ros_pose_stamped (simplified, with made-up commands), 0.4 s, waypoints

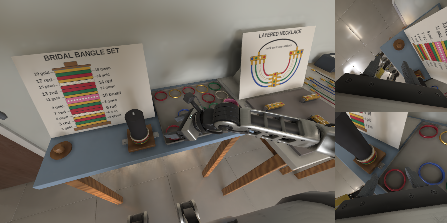R 387 -92 50, 46 54 -71, 76 -64 0, 76. L 357 354 227, 0 0 -100, 70 -71 0, 60. Base. Head -11 48. Camera 117 -16 452, 65 -13 -75, -20 -98 0
right_pose: {position: {x: 0.3870, y: -0.0918, z: 0.0500}, orientation: {x: -0.838, y: -0.389, z: -0.347, w: 0.162}}
right_gripper: {position: 0.0759}
left_pose: {position: {x: 0.3572, y: 0.3542, z: 0.2270}, orientation: {x: -0.925, y: -0.381, z: -0.002, w: 0.001}}
left_gripper: {position: 0.0598}
base: {forward: 0.0000, left: 0.0000, turn_left: 0.000}
head: {pan: -0.199, tilt: 0.842}

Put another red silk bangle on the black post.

right_pose: {position: {x: 0.3869, y: -0.0967, z: 0.0219}, orientation: {x: -0.841, y: -0.381, z: -0.350, w: 0.158}}
left_pose: {position: {x: 0.3572, y: 0.3543, z: 0.2270}, orientation: {x: -0.925, y: -0.381, z: -0.002, w: 0.001}}
